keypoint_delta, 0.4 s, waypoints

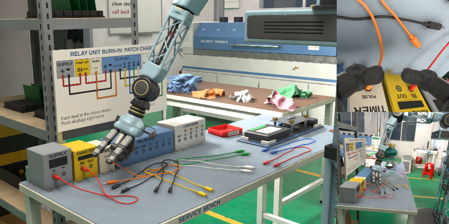R -193 505 1535, -39 90 -17, -30 -30 -90, 23, tips 0 -24 158, 30 125 157, 0 22 160, -30 124 158. Base. Camera 571, 0 21 98, 100 1 0

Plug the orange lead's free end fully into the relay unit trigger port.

R490501447508502500534511493t500500500i500500500m500501500r500501500 B500500500
